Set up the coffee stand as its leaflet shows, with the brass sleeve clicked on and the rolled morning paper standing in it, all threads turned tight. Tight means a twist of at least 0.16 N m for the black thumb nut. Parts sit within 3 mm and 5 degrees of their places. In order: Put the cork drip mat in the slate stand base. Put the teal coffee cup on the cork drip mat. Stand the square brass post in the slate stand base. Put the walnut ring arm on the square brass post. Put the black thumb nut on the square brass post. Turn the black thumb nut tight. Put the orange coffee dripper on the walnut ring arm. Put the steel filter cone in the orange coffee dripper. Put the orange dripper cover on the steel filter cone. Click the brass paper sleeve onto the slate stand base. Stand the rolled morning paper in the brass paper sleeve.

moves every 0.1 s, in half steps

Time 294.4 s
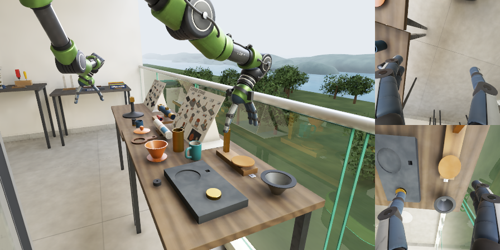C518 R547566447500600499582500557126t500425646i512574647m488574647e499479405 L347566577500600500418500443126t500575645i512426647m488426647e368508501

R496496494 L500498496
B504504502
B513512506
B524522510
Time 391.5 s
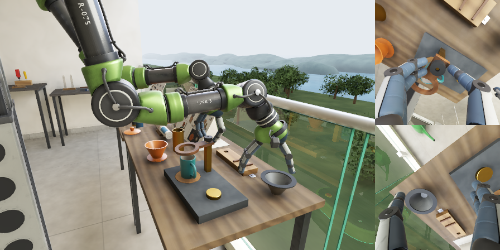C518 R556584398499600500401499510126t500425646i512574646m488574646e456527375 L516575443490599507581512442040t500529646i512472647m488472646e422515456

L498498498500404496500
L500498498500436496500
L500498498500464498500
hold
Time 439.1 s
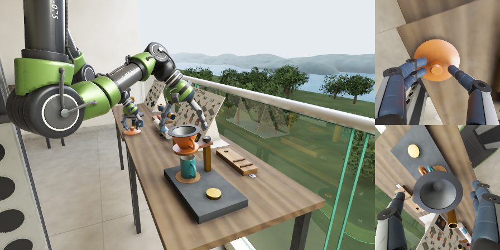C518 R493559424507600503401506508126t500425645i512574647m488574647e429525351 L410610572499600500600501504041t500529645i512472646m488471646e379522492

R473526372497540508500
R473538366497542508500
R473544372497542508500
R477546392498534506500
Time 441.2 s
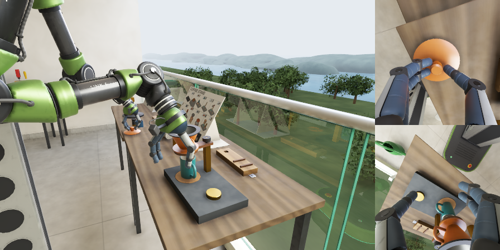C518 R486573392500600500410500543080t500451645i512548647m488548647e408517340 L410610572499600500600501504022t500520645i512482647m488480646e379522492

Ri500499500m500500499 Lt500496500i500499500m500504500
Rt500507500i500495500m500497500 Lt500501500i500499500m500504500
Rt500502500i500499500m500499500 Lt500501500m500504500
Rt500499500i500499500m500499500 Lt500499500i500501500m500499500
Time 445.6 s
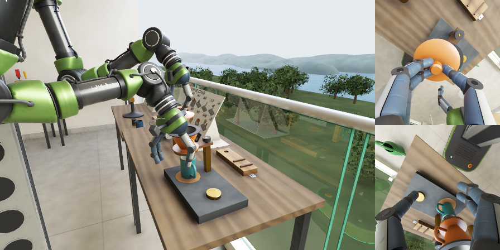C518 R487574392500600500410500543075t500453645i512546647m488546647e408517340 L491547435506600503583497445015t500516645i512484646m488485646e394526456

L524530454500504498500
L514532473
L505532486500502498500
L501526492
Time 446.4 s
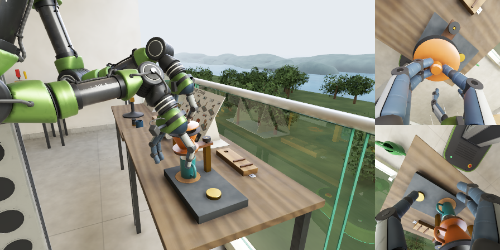C518 R487574392500600500410500543075t500453645i512546647m488546647e408517340 L494554430507600504582497444015t500516645i512484646m488485646e395526455

hold
hold
hold
R496498502 L496498502
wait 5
L498500502502500504500
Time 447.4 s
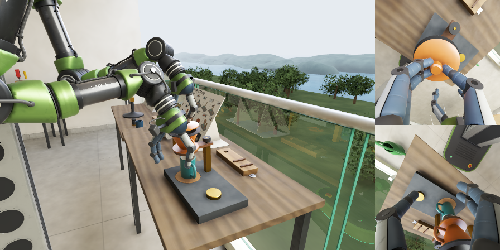C518 R486573392500600500410500543075t500453645i512546647m488546647e408517340 L494554430507600504582497444015t500516645i512484646m488485646e395526455

L498504502
L498508500
L498510500
L498512500
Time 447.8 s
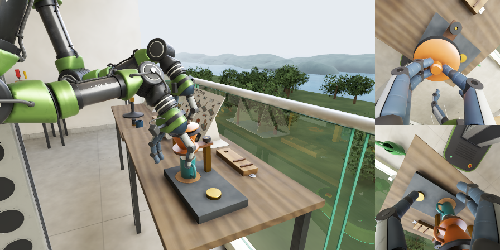C518 R487573392500600500410500543075t500453645i512546647m488546647e408517340 L494555431505600505583499444015t500516645i512484646m488485646e396525455

L498514500
L496514500
L496512500
hold
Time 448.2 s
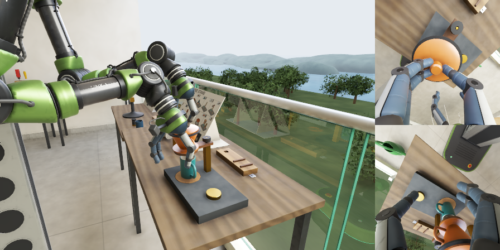C518 R486573392500600500410500543075t500453645i512546647m488546647e408517340 L494557431505600505583499444015t500516645i512484646m488485646e395526455

hold
L498500500
hold
R498500502
hold
Lt500495498i500505498m500505498
L498502500t500501500i500501500m500501500
Lt500502500i500499500m500498500
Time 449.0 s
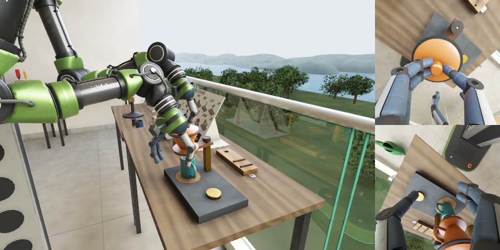C518 R486574392500600500410500543075t500453645i512546647m488546647e408517340 L494558431505600505583499444017t500518645i512483646m488484646e395526455

L498500500t500502500i500497500m500497500
L498494500t500503500i500496500m500496500
L498482500t500508500i500492500m500492500
L498466502t500516500i500484500m500484500
L496452502t500520500i500481500m500480500
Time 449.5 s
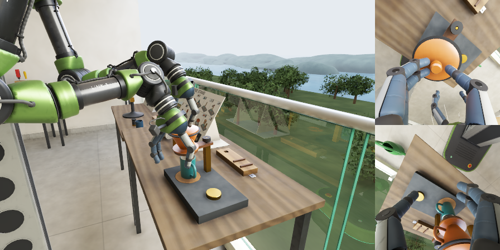C518 R487574392500600500410500543075t500453645i512546647m488546647e408517340 L494556431505600505583499444034t500526645i512474646m488475646e395525455

R498490502 L493442517502496500500
R503476508498498500500 L487436539502492500500m500491500
R508456519498496500500 L480444572504486500500
R513440533496492500500 L472464603504482498500t500502500
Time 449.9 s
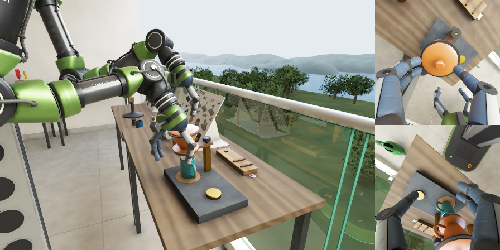C518 R487571393500600500409500542075t500453645i512546647m488546647e410518340 L493547435505600506584499446063t500541645i512460646m488460646e396525455

R514426553494490502500 L466488625504478498500
R516416577494486502500 L463510635504476498500
R512414599494482502500 L461524640506474498500
R508420618496480502500 L461534640508472499500
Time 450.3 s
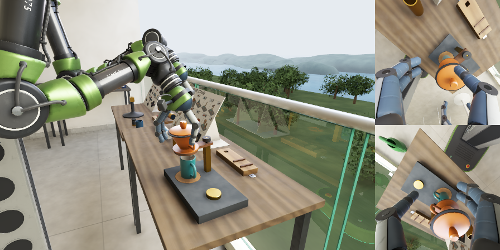C518 R490559403499600497407500536075t500453645i512546647m488546647e420523346 L488547455505600508590498457065t500542645i512460646m488460646e390527459

R503432630498478500500 L463540637508468499500
R497446639502476500500 L463544635508468499500
R494462643502472502500 L463550633508466497500
R490476645504470502500 L463552633510466497500
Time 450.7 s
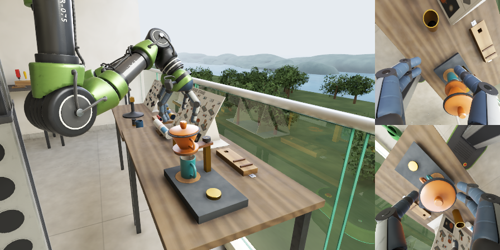C518 R490550424500600496403501524075t500453645i512546647m488546647e435527361 L482554477504599512596499473065t500542645i512460646m488460646e383528461

R488488647502470502500 L463554633510464499500
R488500647504470502500 L465556631510464499500
R488508649504470500500 L465558631510464499500
R488518647504468500500 L465560631510464499500
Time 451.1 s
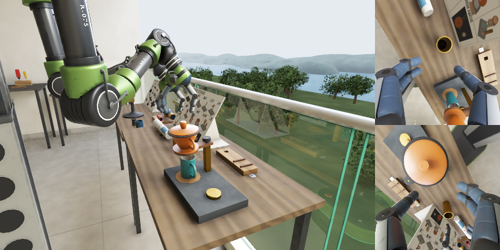C518 R489549447500600497400500508075t500453645i512546647m488546647e443528377 L477562498502599517600500492065t500542645i512460646m488460646e379528461

R488524647504468500500 L464560629510464501500
R488530645504468502500 L464558629510466501500
R488536643504470502500 L466558629508466501500
R487542641504472502500 L466560629508468501500
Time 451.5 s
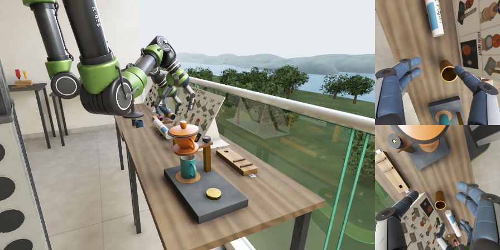C518 R487553471500600498400499490075t500453645i512546647m488546647e446525392 L471572519498598521599500511065t500542645i512460646m488460646e380528463

R489550637504474500500 L466562629508470501500
R489560635504474500500 L466564629508472501500
R490570625504476500500 L468564625508474501500
R491580611504478500500 L470564619506476502500
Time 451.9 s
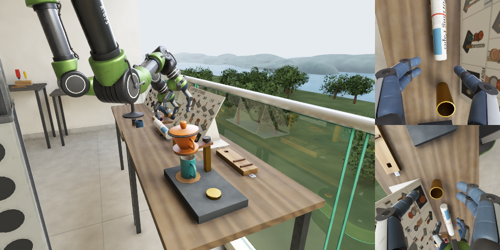C518 R486562492500600498403499476075t500453645i512546647m488546647e449521406 L466582539493597523596500527065t500542645i512460646m488460646e385527468

R493584589504482500500 L473560607506480502500
R495582565504486500500 L477554588506484502500
R495574543504488500500 L481546568504488500500
R496564524 L488540547504490500500
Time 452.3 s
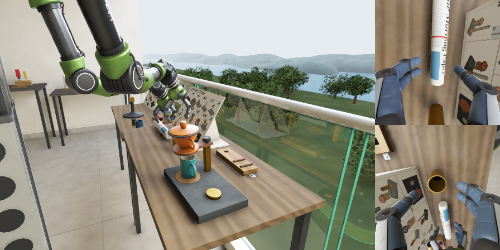C518 R485575505500600499405499468075t500453645i512546647m488546647e450516415 L462591555490596525593501536065t500542645i512460646m488460646e390525474

R497552512504494500500 L490530531
R498542504502496500500 L495518516
R500530500
hold
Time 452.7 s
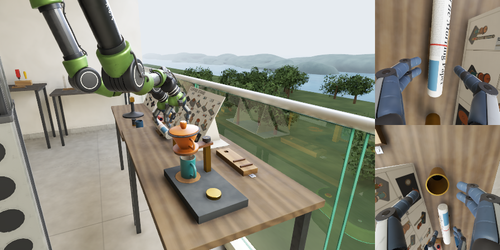C518 R484582507500600499406500465075t500453645i512546647m488546647e450515417 L461596559489596525592500539065t500542645i512460646m488460646e391525477

hold
hold
hold
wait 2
R500498496 L502498494
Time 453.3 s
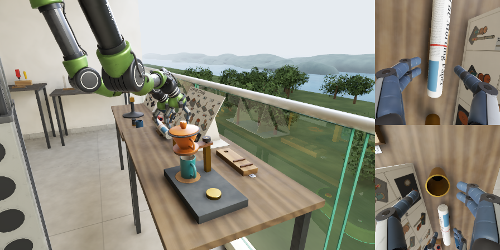C518 R484583507500600500406500465075t500453645i512546647m488546647e450515417 L461596559489596526592500539065t500542645i512460646m488460646e391525477

R500498494
hold
hold
hold
hold
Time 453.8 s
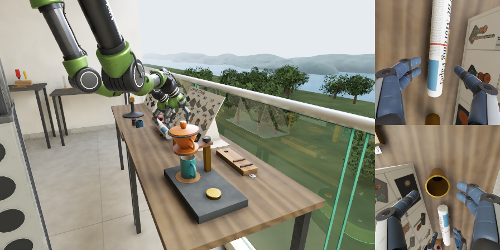C518 R484583507500600500406500465075t500453645i512546647m488546647e450515417 L461596559489596526592500538065t500542645i512460646m488460646e391525477

R502506496500494500500
R502516496502490500500
R502532494502486500500
R500544494502486500500
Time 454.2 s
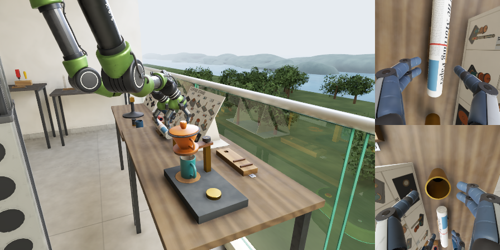C518 R485586507500600500408500460075t500453645i512546647m488546647e450516416 L461596559489596525592500539065t500542645i512460646m488460646e391525477

R500548494
R500546496
R500538498
R500530498
